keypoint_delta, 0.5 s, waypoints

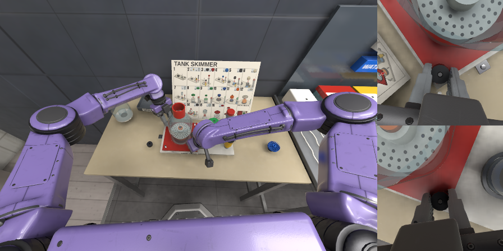R 28 565 289, -15 95 27, 88 0 48, 26. L -106 564 434, 22 95 -22, -71 0 -71, 27. Base. Head -3 54. Camera 1384, 0 81 59, 100 0 0

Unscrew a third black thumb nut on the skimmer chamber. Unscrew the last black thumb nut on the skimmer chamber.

R512500509506500491453500477 L493500489537500535489500505 B500500500 E500500
